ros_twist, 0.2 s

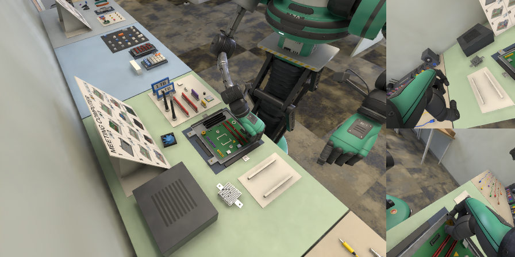R 366 93 25, -1 1 -100, -20 98 1, 3, tips 14 33 125, 18 58 124, 6 45 70, -10 42 62, -21 41 55. L 414 329 215, 1 0 -100, -100 2 -1, 24, tips 17 -20 107, 16 -74 108, 6 -44 74, -10 -40 66, -21 -39 59. Base. Camera 846 295 703, -39 -47 -79, -72 69 -5

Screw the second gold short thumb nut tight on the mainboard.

right_twist: {linear: {x: 0.000, y: 0.000, z: 0.000}, angular: {x: 0.00, y: 0.00, z: 0.00}}
right_gripper: {position: 0.000}
right_thumb: {thumb_x: 0.009, thumb_y: 0.004, thumb_z: -0.002}
right_index: {index_x: 0.000, index_y: 0.000, index_z: 0.000}
right_middle: {middle_x: 0.000, middle_y: 0.000, middle_z: 0.000}
right_ring: {ring_x: 0.000, ring_y: 0.000, ring_z: 0.000}
right_little: {little_x: 0.000, little_y: 0.000, little_z: 0.000}
left_twist: {linear: {x: 0.000, y: 0.000, z: 0.000}, angular: {x: 0.00, y: 0.00, z: 0.00}}
left_gripper: {position: 0.025}
left_thumb: {thumb_x: 0.000, thumb_y: 0.000, thumb_z: 0.000}
left_index: {index_x: 0.000, index_y: 0.000, index_z: 0.000}
left_middle: {middle_x: 0.000, middle_y: 0.000, middle_z: 0.000}
left_ring: {ring_x: 0.000, ring_y: 0.000, ring_z: 0.000}
left_little: {little_x: 0.000, little_y: 0.000, little_z: 0.000}
cmd_vel: {linear: {x: 0.000, y: 0.000}, angular: {z: 0.00}}
